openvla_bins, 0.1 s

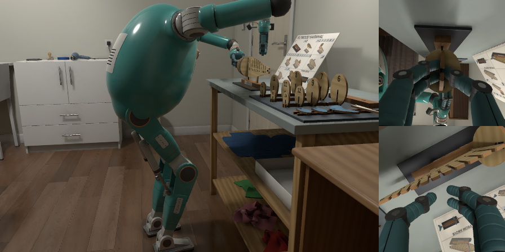R 359 -364 1590, 4 92 39, 24 -38 89, 16, tips 0 -17 145, 12 16 146, -12 16 147. L 299 -352 1866, 13 66 -74, 99 -5 13, 0, tips 0 9 145, 12 -8 146, -12 -8 146. Base. Camera 1017, -1 -97 -24

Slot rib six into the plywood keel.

134 134 110 127 139 132 33 128 128 128 128 128 128 128 128 128 128 128 128 128 128 128 0 128 128 128 128 128 128 128 128 128 128 128 128
